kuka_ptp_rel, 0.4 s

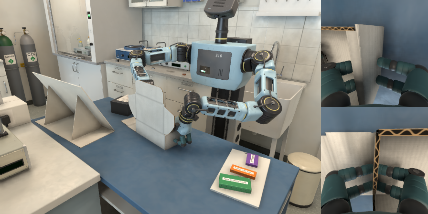R joints 84 39 -101 98 83 -76 -23, 469 -148 879, 1 0 -100, 12 99 0, 0, tips 19 -7 107, 19 6 107, -19 7 106, -19 -7 107. L joints 51 28 -56 88 73 -85 -49, 492 57 897, -4 -38 -92, 11 92 -39, 7, tips 19 11 106, 19 -12 105, -19 -12 106, -19 10 103. Torso joints 719. Base. Camera 1176 582 1407, -69 -62 -38, -67 74 1

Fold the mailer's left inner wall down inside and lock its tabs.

L: PTP_REL {A1 -0.08, A2 -0.02, A3 -0.05, A4 -0.13, A5 -0.05, A6 0.14, A7 -0.12}
L: GRIP(11.1)
L: SET_thumb({thumb_x 0.0, thumb_y 6.3, thumb_z 3.9})
L: SET_index({index_x 0.0, index_y -8.9, index_z 5.2})
L: SET_middle({middle_x 0.0, middle_y -7.5, middle_z 4.1})
L: SET_ring({ring_x 0.0, ring_y 8.8, ring_z 5.7})
